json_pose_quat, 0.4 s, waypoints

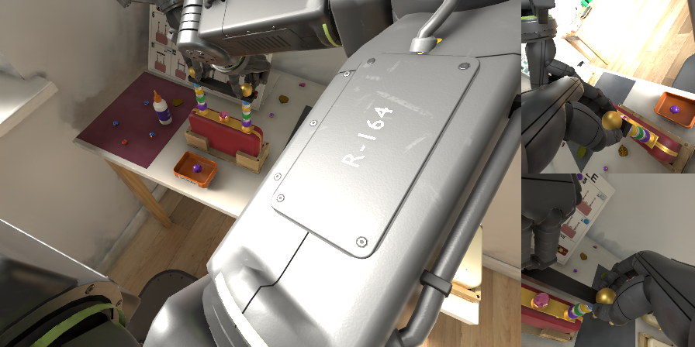R 530 -29 254, 0 0 -100, 98 -21 0, 18, tips 13 23 104, 20 53 105, 5 55 105, -8 35 48, -18 35 44. L 531 90 254, 1 0 -100, 41 91 0, 18, tips 12 -26 104, 20 -57 105, 5 -55 105, -9 -35 47, -18 -35 42. Base. Camera 149 -220 644, 47 17 -87, 41 -91 4
{"right": {"position": [0.530, -0.029, 0.254], "rotation": [0.001, -0.779, -0.627, -0.001], "gripper": 0.018, "thumb": [0.013, 0.023, 0.104], "index": [0.020, 0.053, 0.105], "middle": [0.005, 0.055, 0.105], "ring": [-0.008, 0.035, 0.048], "little": [-0.018, 0.035, 0.044]}, "left": {"position": [0.531, 0.090, 0.254], "rotation": [0.004, 0.208, 0.978, -0.001], "gripper": 0.018, "thumb": [0.012, -0.026, 0.104], "index": [0.020, -0.057, 0.105], "middle": [0.005, -0.055, 0.105], "ring": [-0.009, -0.035, 0.047], "little": [-0.018, -0.035, 0.042]}, "base": [0.000, 0.000, 0.000]}

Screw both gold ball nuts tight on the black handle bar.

{"right": {"position": [0.529, -0.031, 0.254], "rotation": [0.001, -0.500, -0.866, 0.002], "gripper": 0.026, "thumb": [0.013, 0.019, 0.104], "index": [0.020, 0.057, 0.105], "middle": [0.005, 0.059, 0.105], "ring": [-0.008, 0.035, 0.047]}, "left": {"position": [0.530, 0.092, 0.254], "rotation": [0.002, -0.156, 0.988, 0.006], "gripper": 0.025, "thumb": [0.012, -0.022, 0.104], "index": [0.020, -0.061, 0.105], "middle": [0.005, -0.059, 0.105], "little": [-0.018, -0.034, 0.043]}}
